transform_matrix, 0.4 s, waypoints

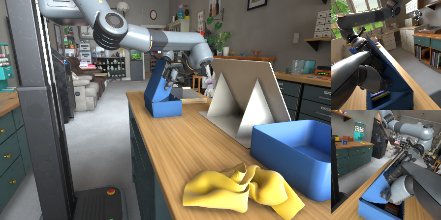R 435 -141 944, -44 20 -87, -8 96 26, 0, tips 17 38 123, 24 53 124, 6 51 125, -13 48 121. L 430 46 943, -44 -22 -87, 3 97 -26, 0, tips 16 -40 123, 24 -53 125, 6 -54 125, -14 -43 56. Base. Camera 194 -1040 1096, 25 93 -27, 97 -26 -1
right matrix: -0.893 -0.079 -0.443 0.435 -0.185 0.962 0.202 -0.141 0.411 0.262 -0.873 0.944; gripper: 0.000; thumb: 0.017 0.038 0.123; index: 0.024 0.053 0.124; middle: 0.006 0.051 0.125; ring: -0.013 0.048 0.121
left matrix: -0.896 0.028 -0.442 0.430 0.138 0.966 -0.219 0.046 0.421 -0.257 -0.870 0.943; gripper: 0.000; thumb: 0.016 -0.040 0.123; index: 0.024 -0.053 0.125; middle: 0.006 -0.054 0.125; ring: -0.014 -0.043 0.056
base: 0.000 0.000 0.000

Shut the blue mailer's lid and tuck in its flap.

right matrix: -0.771 0.012 -0.637 0.429 -0.157 0.965 0.208 -0.141 0.618 0.260 -0.742 0.924; thumb: 0.021 0.064 0.112; index: 0.023 0.042 0.120; middle: 0.006 0.044 0.121; ring: -0.013 0.043 0.119
left matrix: -0.762 -0.018 -0.648 0.429 0.156 0.965 -0.210 0.046 0.629 -0.261 -0.733 0.925; thumb: 0.022 -0.065 0.112; index: 0.023 -0.039 0.119; middle: 0.006 -0.043 0.119; ring: -0.013 -0.043 0.056
